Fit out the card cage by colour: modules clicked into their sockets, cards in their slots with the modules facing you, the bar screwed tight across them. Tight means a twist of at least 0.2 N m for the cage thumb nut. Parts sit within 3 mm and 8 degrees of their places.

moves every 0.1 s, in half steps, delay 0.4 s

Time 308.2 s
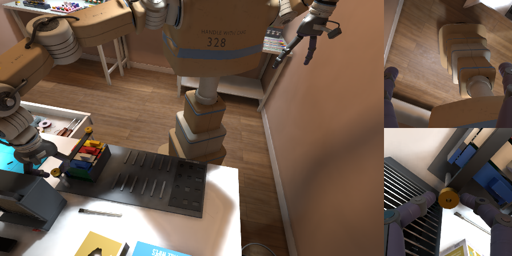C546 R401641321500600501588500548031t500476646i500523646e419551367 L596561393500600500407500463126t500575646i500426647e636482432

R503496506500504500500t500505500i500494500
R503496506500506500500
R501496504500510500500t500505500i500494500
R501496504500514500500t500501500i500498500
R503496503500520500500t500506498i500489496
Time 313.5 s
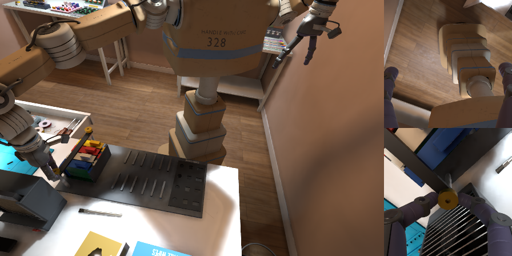C546 R401641321500600501557501418020t500481645i500518646e420554367 L596561394500600500407500463126t500575646i500426647e636482432

R501496504499462501500t500497500i500503500
R501496504499428501500t500497500i500503500
R503496506500394500500
R504496504500378500500
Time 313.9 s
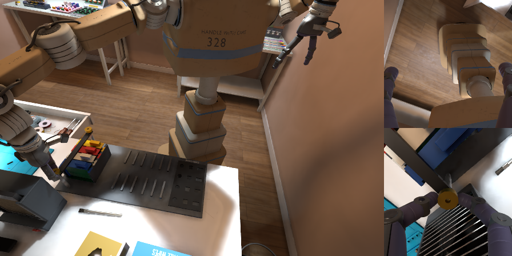C546 R401641321500600501561501421022t500480646i500519646e420554366 L596561394500600500407500463126t500575646i500426647e636482432

R504494504500374500500i500501500
R504494504499374499500t500499500i500501500
R501496504499384499500i500501500
R501496504500424500500t500499500i500501500
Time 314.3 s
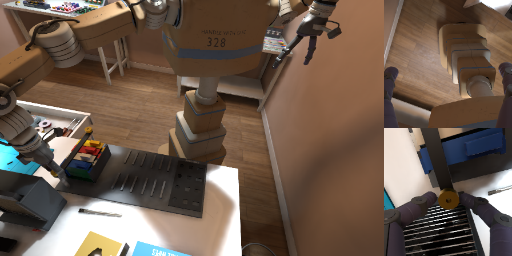C546 R401641321500600501590501456028t500477646i500522646e419553367 L596561393500600500407500463126t500575646i500426647e636482432

R503496503500472500500
hold
hold
R501496504500504500500t500504500i500495500
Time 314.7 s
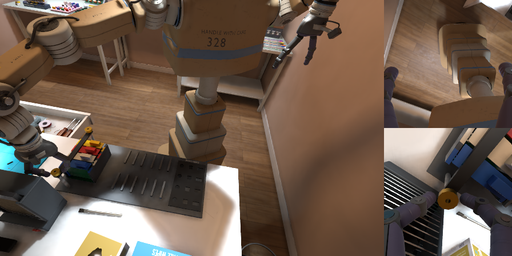C546 R401641322500600500591500542030t500476646i500523646e418552368 L596561394500600500407500463126t500575646i500426647e636482432

R501496504500506500500
R503496506500510500500t500504500
R503496506499514501500t500504500i500495500
R501496504499520501500t500501500i500498500
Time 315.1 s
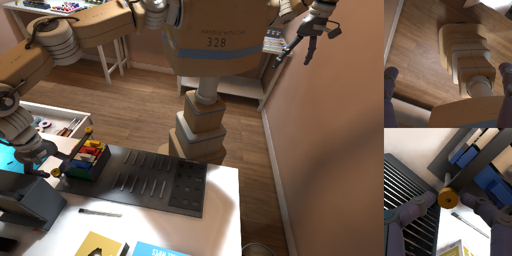C546 R401641321500600501585500553031t500476646i500524646e419551367 L596561393500600500407500463126t500575646i500426647e636482432

R501496504500532500500t500506498i500490497
R503496503500566500500t500512495i500481492
R503496503500600500500t500515494i500476489
R501496504500620500500
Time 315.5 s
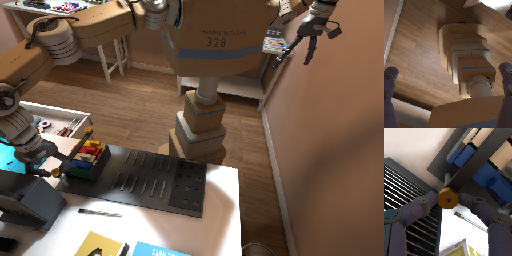C546 R401641321500600500589500545023t500480646i500519647e418552368 L596561393500600500407500463126t500575646i500426647e636482432

R501496504500624500500t500515494i500477490
R501496504500626500500
R501496504500618500500
R501496504500574500500
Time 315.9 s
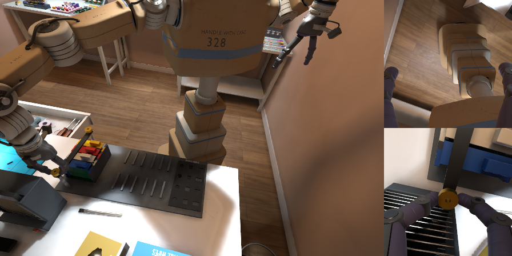C546 R401641321500600501600500494020t500482645i500518646e419552367 L596561394500600500407500463126t500575646i500426647e636482432

R503496506500532500500
hold
hold
R501496504499494501500t500512496i500482493
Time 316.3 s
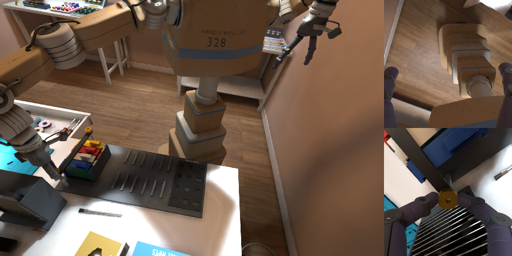C546 R401641321501600501562500422019t500482645i500518646e420554367 L596561394500600500407500463126t500575646i500426647e636482432

R501496504499488501500t500504499i500494498
R501496504500478500500t500499500i500501500
R501496504500462500500t500497500i500503500
R503496503500428500500t500496500i500503500e503488497
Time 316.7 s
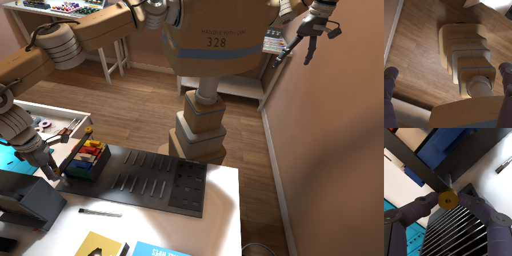C546 R401641322501600501557500418019t500482645i500518646e420554367 L596561393500600500407500463126t500575646i500426647e636482432

R503496506500394500500
R503494506500380500500i500502500
R503496506500376500500
R503496503499376499500t500499500
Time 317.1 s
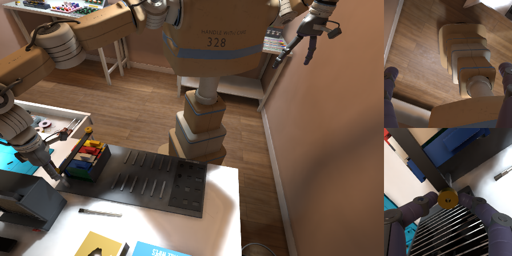C546 R401641321500600501574500433025t500479646i500520646e420554367 L596561393500600500407500463126t500575646i500426647e636482432

R503496503499382499500i500501500
R503496503500426500500t500499500i500501500
hold
R503496506i500501500
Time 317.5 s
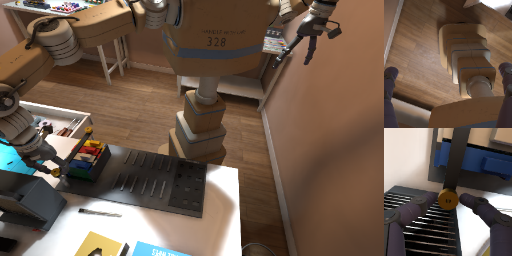C546 R401641322500600501599500512029t500477646i500522646e419551367 L596561394500600500407500463126t500575646i500426647e637482432

hold
hold
R503496503499502501500t500504500i500495500
R503496503499506501500
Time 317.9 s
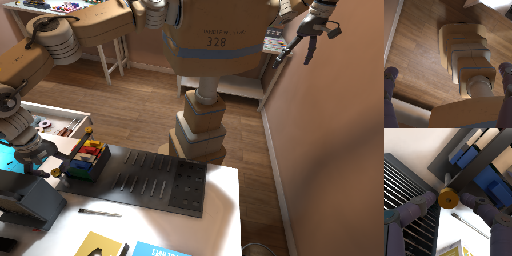C546 R401641321500600501585500553031t500476646i500523647e419551367 L596561393500600500407500463126t500575646i500426647e637482432

R501496504500510500500t500504500i500495500
R501496504500514500500t500504500i500495500
R501496504500520500500t500504500i500499500
R501496504500532500500t500503499i500494498
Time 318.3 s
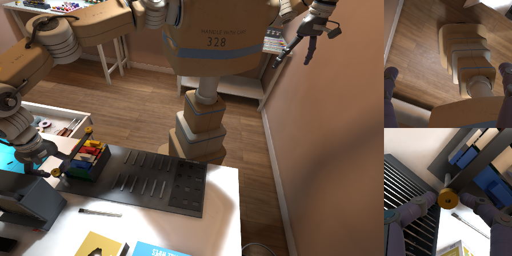C546 R401641321499600501585500552027t500478646i500522647e419551367 L596561394500600500407500463126t500575646i500426647e637482432

R504496504500566500500t500508496i500485494
R504496504499600501500t500514494i500476490
R501496504499618501500t500515494i500476490
R501496504499622501500t500516494
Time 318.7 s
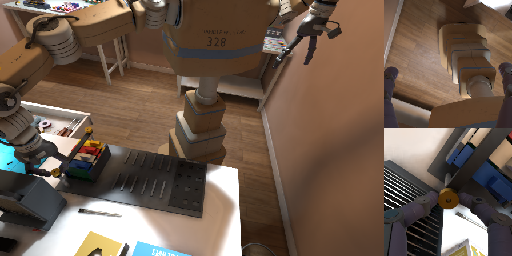C546 R401641321500600501591500541023t500481646i500520647e419551367 L596561393500600500407500463126t500575646i500426647e637482432

R501496504500628500500
R501496504500616500500
R501496504500574500500
R501496504499530501500
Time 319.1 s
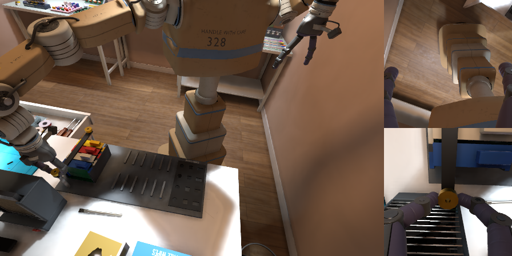C546 R401641321500600501599501484020t500481645i500518646e419552367 L596561394500600500407500463126t500575646i500426647e637482432

hold
hold
R501496504500496500500t500512495i500482493
R501496504500490500500t500504499i500494498
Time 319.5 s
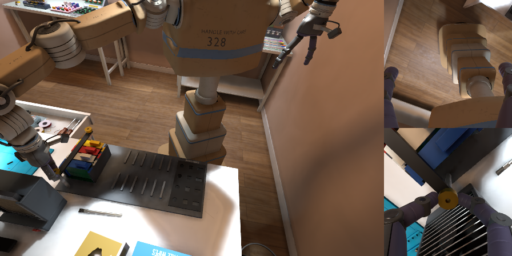C546 R401641321500600501560501420020t500482645i500518646e420553367 L596561393500600500407500463126t500575646i500426647e637482432

R501496504500478500500t500499500i500501500
R501496504500462500500t500497500i500503500
R504496504500428500500t500496500i500504500
R504496504500396500500
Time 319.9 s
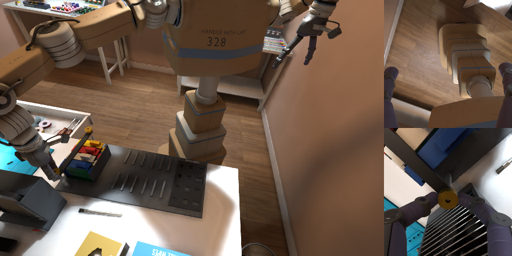C546 R401641321500600501559501420020t500482645i500518646e419553367 L596561394500600500407500463126t500575646i500426647e636482432

R504494504500378500500
R501494504500376500500t500499500
R501496504501376499500t500499500i500501500
R501496504501384499500t500499500
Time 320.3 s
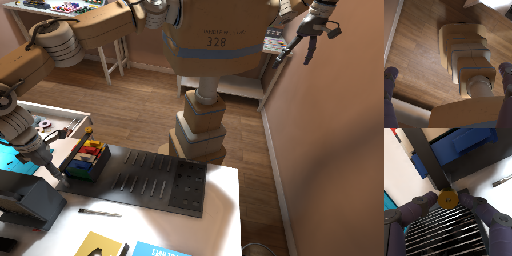C546 R401641321499600501585501448027t500478646i500522646e419553367 L596561393500600500407500463126t500575646i500426647e636482432

R503496503499426499500i500501500
R501496504497470500500
hold
R503496506500500500500
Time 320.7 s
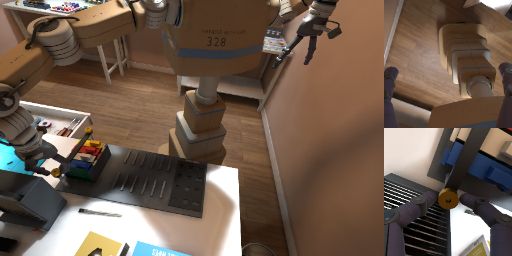C546 R401641321500600501594500533030t500476646i500523646e419551367 L596561394500600500407500463126t500575646i500426647e637482432

hold
hold
R501496504500502500500t500504500i500495500
R501496504500506500500
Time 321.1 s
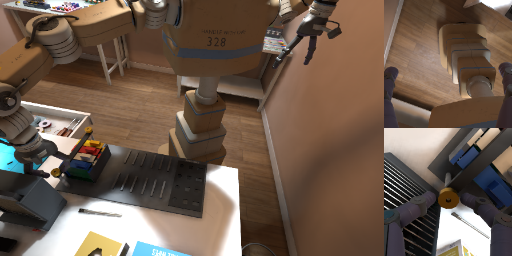C546 R401641321500600500584500554031t500476646i500524646e418551368 L596561394500600500407500463126t500575646i500426647e637482432

R504496504500510500500t500504500
R504496504500514500500t500504500i500499500
R501496504500520500500t500501500i500499500
R501496504500532500500t500506498i500490497
R501496504500566500500t500512495i500481492
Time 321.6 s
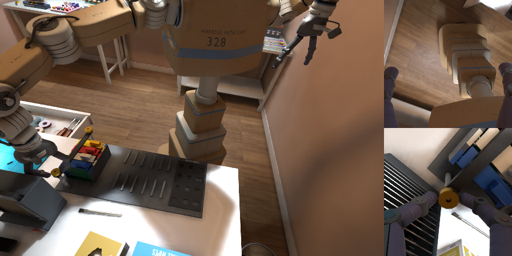C546 R401641321500600500585500552026t500479646i500521647e419551367 L596561393500600500407500463126t500575646i500426647e637482432

R503498506500602500500t500516493i500475489
R501496504500622500500t500515494
R503496506500626500500t500515494
R503496506500624500500
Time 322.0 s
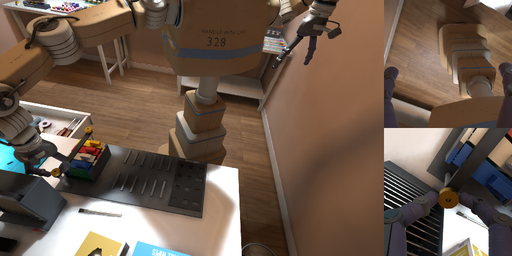C546 R401641321500600501592499539023t500480646i500520647e419551367 L596561393500600500407500463126t500575646i500426647e637482432

R503496506500616500500i500477491
R503496506500576500500
R504496504500528500500
Rt500513495i500481492
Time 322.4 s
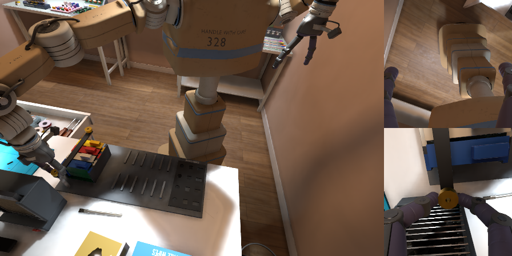C546 R401641321501600500592500461020t500482645i500518646e419553367 L596561393500600500407500463126t500575646i500426647e637482432

Rt500508497i500488496
Rt500507498i500490497
R501496504500496500500t500502499i500496499
R501496504500490500500t500499500i500501500
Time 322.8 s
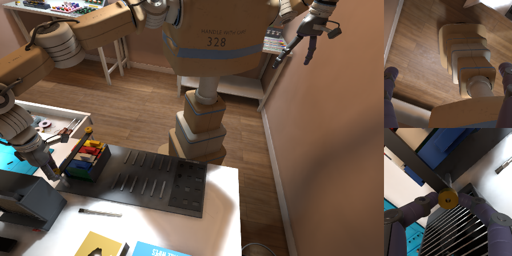C546 R401641321501600500558500418020t500482645i500518646e419554367 L596561393500600500407500463126t500575646i500426647e637482432

R503496506500478500500t500497500i500503500
R503496506499462501500t500497500i500503500
R501496504499428501500
R501496504500396500500i500502500
R503496503500380500500t500499500i500502500
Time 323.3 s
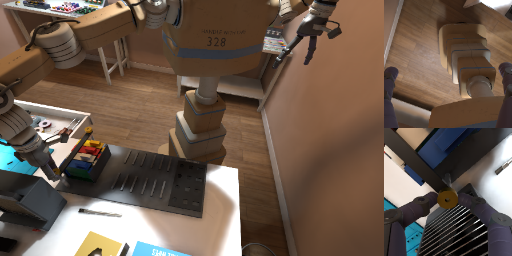C546 R401641321501600501560500420023t500480646i500519646e420554367 L596561394500600500407500463126t500575646i500426647e637482432

R504496504500376500500
R503496506500374500500
R501496504500384500500t500499500i500501500
R501496504499424501500
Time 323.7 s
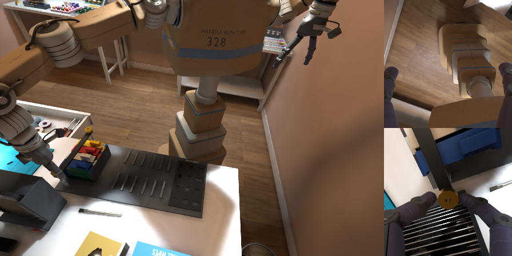C546 R401641321500600501591500458029t500477646i500522646e419553367 L596561394500600500407500463126t500575646i500426647e637482432

hold
R501496504500496500500
hold
hold
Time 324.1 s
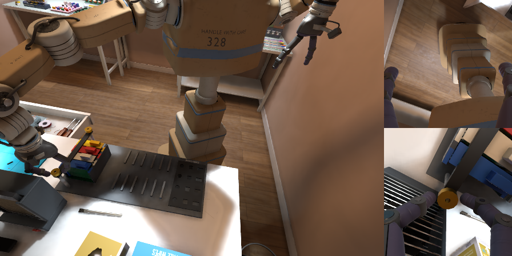C546 R401641321500600501594500533031t500476646i500523646e419552367 L596561393500600500407500463126t500575646i500426647e637482432

R503496506500504500500t500504500i500495500
R503496506500506500500
R501496504500510500500t500504500
R501496504499514501500t500504500i500495500
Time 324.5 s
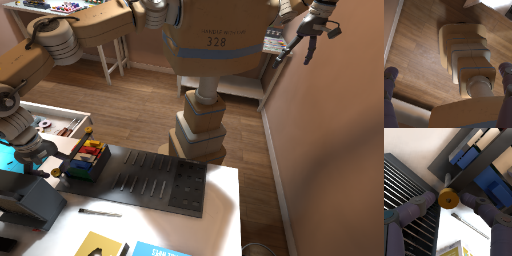C546 R401641321500600501584500554032t500476646i500524646e419551367 L596561394500600500407500463126t500575646i500426647e637482432

R501496504499520501500t500502500i500496499
R501496504500530500500t500507497i500487495
R503496503500554500500t500513495i500478491
R503496503499578501500t500515494i500476489
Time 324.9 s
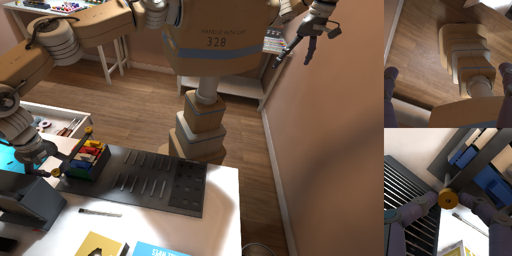C546 R401641322500600501586500551025t500479646i500521647e419551367 L596561394500600500407500463126t500575646i500426647e637482432

R503496506499590501500t500515494i500476489
R501496504500592500500i500476490
R501496504499592499500
R501496504499592501500
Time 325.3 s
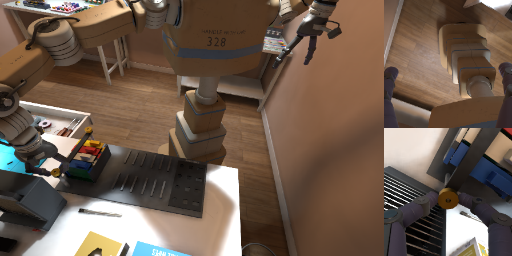C546 R401641321500600501596500528022t500481645i500519646e419552367 L596561394500600500407500463126t500575646i500426647e637482432

R503496506500592500500t500514495i500479492
R503496506500586500500t500515494i500477490
R503496506500556500500t500513495i500480492
Rt500508498i500487496
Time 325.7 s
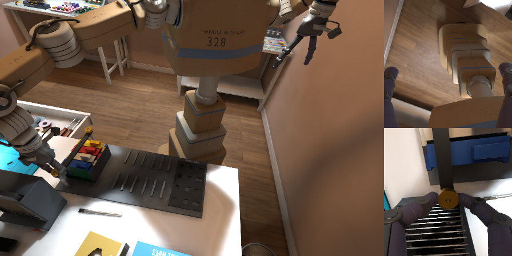C546 R401641321500600501593500463021t500481645i500518646e419553367 L596561393500600500407500463126t500575646i500426647e637482432

Rt500506498i500490497
hold
hold
Ri500489496
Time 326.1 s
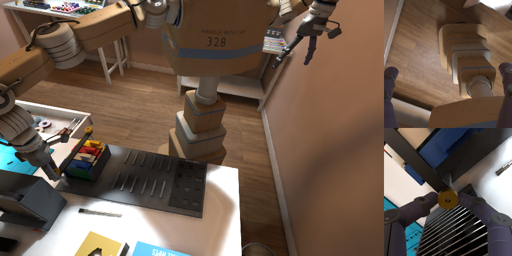C546 R401641321500600501559501419021t500481645i500518646e420554367 L596561393500600500407500463126t500575646i500426647e637482432

hold
Rt500508497i500488496
R501496507
Rt500509497i500487495
R501496507499502501500i500486495
Rt500510497i500483494
R501496504500498500500t500505498i500491497
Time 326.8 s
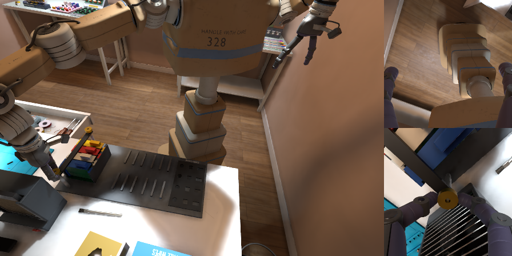C546 R401641321500600501558501419022t500480646i500519646e420554367 L596561393500600500407500463126t500575646i500426647e637482432

R501496504500494500500t500499500i500499500
R503496506500484500500t500497500i500502500
R503496506500472500500t500496500i500503500
R501496504500446500500t500497500
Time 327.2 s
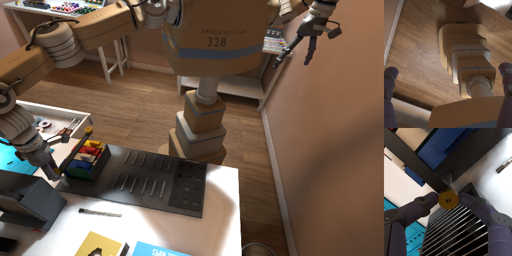C546 R401641322499600500557501418022t500481645i500519646e419554368 L596561393500600500407500463126t500575646i500426647e637482432

R503498503500410500500t500499500
R504496504500386500500
R504496504500376500500t500499500i500501500
R503496506500374500500
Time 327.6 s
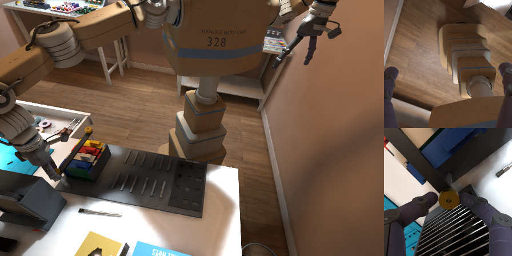C546 R401641322500600501566501425028t500478646i500522647e419554368 L596561394500600500407500463126t500575646i500426647e637482432

R501494504500376500500i500501500
R501494504500402500500
R501496504500450500500
hold
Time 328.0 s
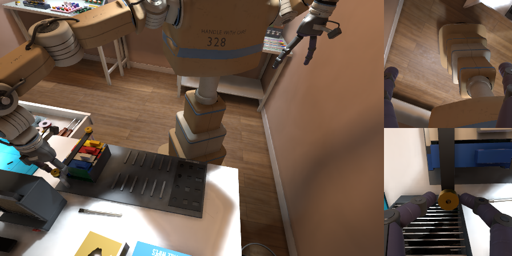C546 R401641322499600501598501478029t500477646i500523647e419553368 L596561393500600500407500463126t500575646i500426647e637482432

hold
hold
R503496503500504500500t500504501i500495500
R503496503500506500500
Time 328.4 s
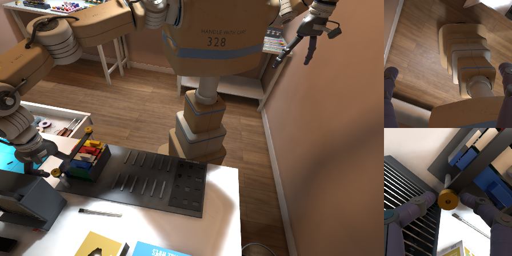C546 R401641322499600501586500552031t500476646i500524647e418551368 L596561394500600500407500463126t500575646i500426647e637482432

R503496503500510500500t500504500i500495500
R503496506500514500500t500506500i500498500
R503496506500520500500t500506500i500500499
R501496504500532500500t500503499i500494498
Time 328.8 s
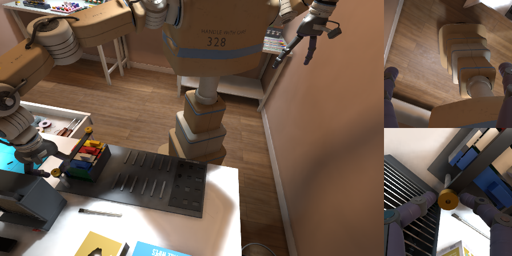C546 R401641322500600501585500552028t500478646i500522647e419552368 L596561394500600500407500463126t500575646i500426647e637482432

R501496504500566500500t500509496i500484495
R504496504499600501500t500514493i500476490
R503496506499620501500t500516493i500476490
R501496504497626500500t500516493i500476490e499500501
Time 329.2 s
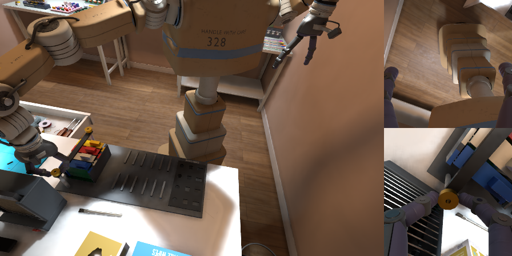C546 R401641322500600501591500541023t500481647i500521647e419552367 L596561393500600500407500463126t500575646i500426647e637482432

R503496503497626500500
R503494503499618501500
R503494503500576500500
R503496503500530500500
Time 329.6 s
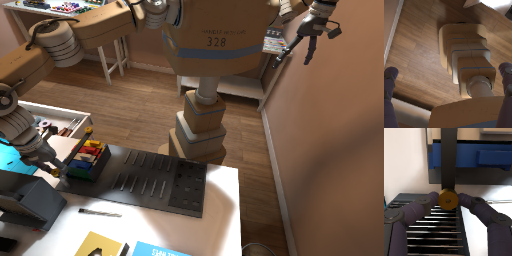C546 R401641322500600501596500472019t500482646i500518646e419553368 L596561394500600500407500463126t500575646i500426647e637482432

R503494503500506500500
hold
hold
R501496504500494500500t500513495i500482493
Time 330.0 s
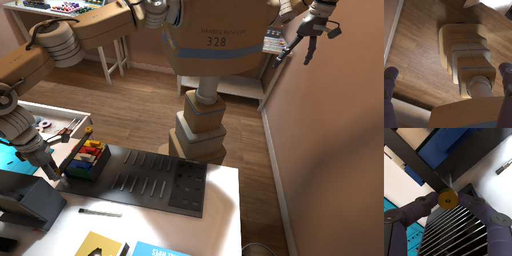C546 R401641321500600500558501419019t500482646i500518646e419553368 L596561393500600500407500463126t500575646i500426647e637482432

R501496504500490500500t500504498i500494498
R503494503500478500500t500499500i500501500
R503494503500460500500t500497500i500503500
R501496504499426499500t500496500i500505500
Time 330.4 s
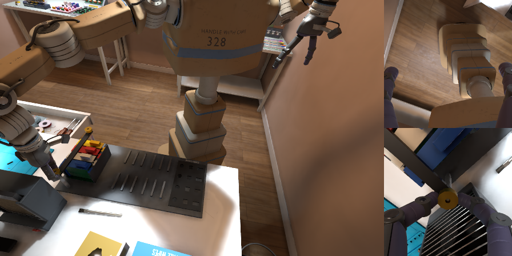C546 R401641321500600501557501418019t500482646i500517646e419553367 L596561394500600500407500463126t500575646i500426647e637482432

R501496504500394500500
R503496506500380500500
R504496504500376500500t500499500
R503496506500374500500
